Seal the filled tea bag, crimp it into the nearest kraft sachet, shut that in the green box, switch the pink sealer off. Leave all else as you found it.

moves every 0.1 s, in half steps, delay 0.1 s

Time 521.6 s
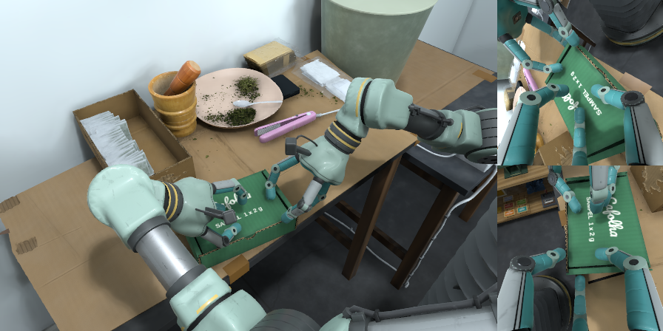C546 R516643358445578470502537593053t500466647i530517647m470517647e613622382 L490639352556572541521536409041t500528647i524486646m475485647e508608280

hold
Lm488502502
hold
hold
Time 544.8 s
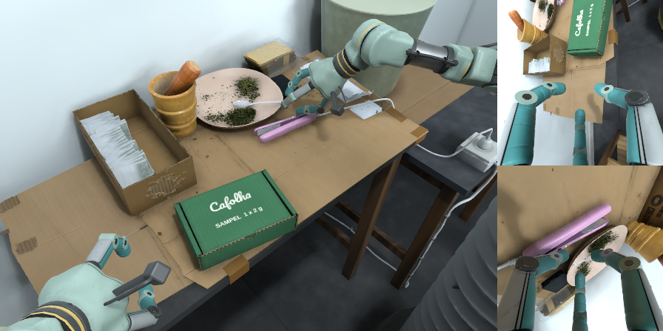C546 R525641436436575519428433521040t500472646i524514646m475514647e631607413 L457614307501571570585536462051t500533647i529483647m471483647e514598233

R504510499
R504508499
R504508499
hold
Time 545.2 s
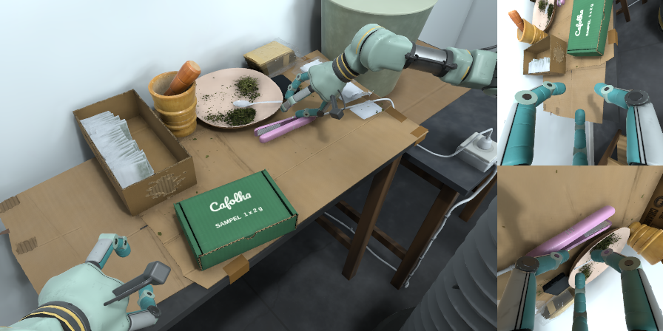C546 R525644436436575519428433521040t500472646i524514646m475514647e631608413 L457614307501571570585536462051t500533647i529483647m471483647e514598233

hold
R502496501t500497501
hold
Rt500496502
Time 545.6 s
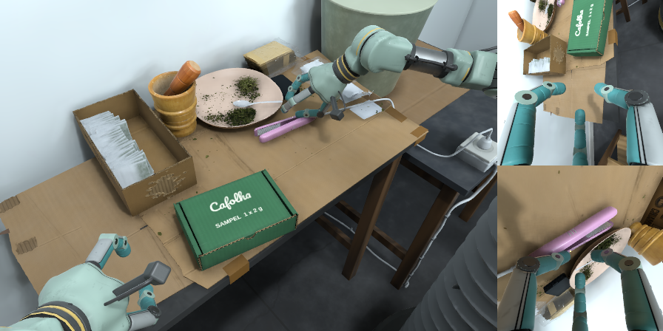C546 R525644436436575519428433521039t500474646i524514646m475514647e632609413 L457614307501571570585536462051t500533647i529483647m471483647e514598233

Rt500496502
R502498499
Rt500496501
Rt500496501
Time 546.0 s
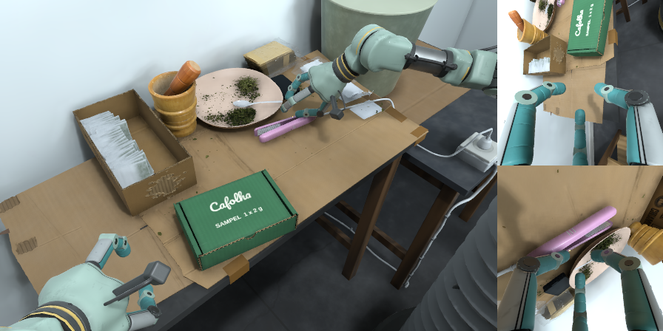C546 R525644436436575519428433521039t500473647i524514646m475514647e631608413 L457614307501571571585536462051t500533647i529483647m471483647e514598233

Rt500495501
hold
hold
hold
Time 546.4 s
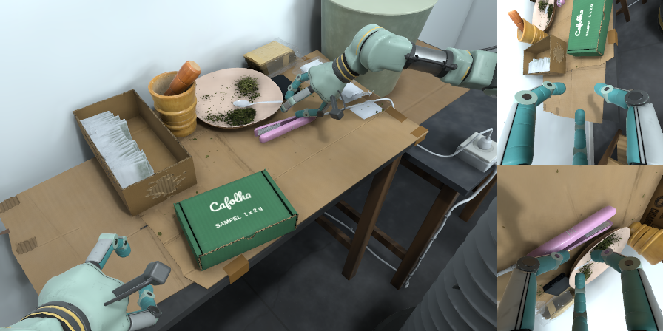C546 R525644436436575519428433521040t500473646i524514646m475514647e631608413 L457614307501571570585536462051t500533647i529483647m471483647e514598233

hold
Rt500495501
hold
hold
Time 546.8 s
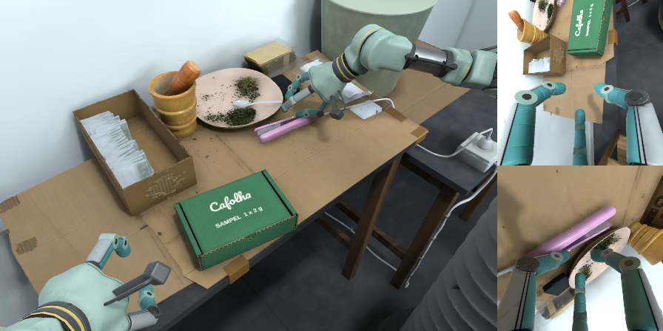C546 R525644436436575519428433521040t500472646i524514646m475514647e631608413 L457614307501571570585536462051t500533647i529483647m471483647e514598233

Rt500495502
hold
hold
hold
